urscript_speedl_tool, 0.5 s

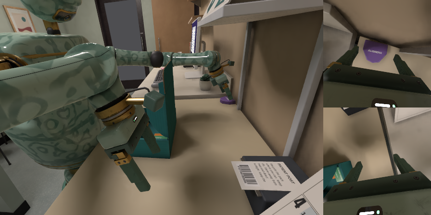R -47 242 250, 34 94 -6, -18 0 -98, 90. L 320 313 793, 44 90 -2, -4 0 -100, 101. Base. Camera 364, -4 42 91, 100 9 0

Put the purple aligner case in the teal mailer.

speedl(in_tool([0.000, 0.000, 0.000, 0.00, 0.00, 0.00]), a=5) # right
rq_move(46) # right
speedl(in_tool([0.002, 0.000, 0.059, 0.00, 0.01, 0.01]), a=5) # left
rq_move(20) # left
set_base([0.000, 0.000, 0.000])
